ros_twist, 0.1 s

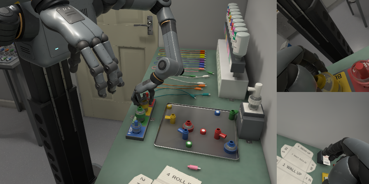R 516 -254 506, 0 0 -100, 100 0 0, 96, tips 17 -13 122, 29 106 123, 6 107 125, -18 107 121. L 271 229 69, 0 0 -100, 81 58 0, 40, tips 16 -18 123, 26 -75 124, 6 -74 125, -14 -43 56. Base. Camera 851 -529 729, -53 66 -53, 79 61 -4

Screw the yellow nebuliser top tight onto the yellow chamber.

right_twist: {linear: {x: 0.000, y: 0.000, z: 0.000}, angular: {x: 0.00, y: 0.00, z: 0.00}}
right_gripper: {position: 0.096}
right_thumb: {thumb_x: 0.000, thumb_y: 0.000, thumb_z: 0.000}
right_index: {index_x: 0.000, index_y: 0.000, index_z: 0.000}
right_middle: {middle_x: 0.000, middle_y: 0.000, middle_z: 0.000}
right_ring: {ring_x: 0.000, ring_y: 0.000, ring_z: 0.000}
left_twist: {linear: {x: 0.001, y: -0.004, z: 0.021}, angular: {x: 0.00, y: 0.01, z: 0.56}}
left_gripper: {position: 0.039}
left_thumb: {thumb_x: 0.000, thumb_y: 0.041, thumb_z: 0.000}
left_index: {index_x: 0.000, index_y: -0.020, index_z: 0.000}
left_middle: {middle_x: 0.000, middle_y: -0.021, middle_z: 0.000}
left_ring: {ring_x: 0.000, ring_y: 0.000, ring_z: 0.000}
cmd_vel: {linear: {x: 0.000, y: 0.000}, angular: {z: 0.00}}
